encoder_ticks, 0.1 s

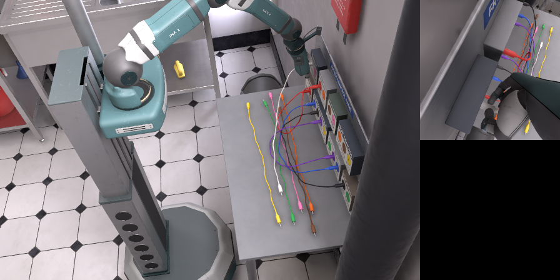R joints -21 61 78 25 130, 674 259 249, 37 64 -67, -9 -70 -71, 2, tips 15 34 106, 18 58 109, 6 45 63. Torso joints 900. Camera 326 -975 1359, -4 64 -76, 99 -9 -13
1804,2747,2939,2337,3523,2,15,34,106,18,58,109,6,45,63,900

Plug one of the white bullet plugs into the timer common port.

1802,2743,2947,2334,3523,12,16,27,106,17,65,108,6,44,68,900
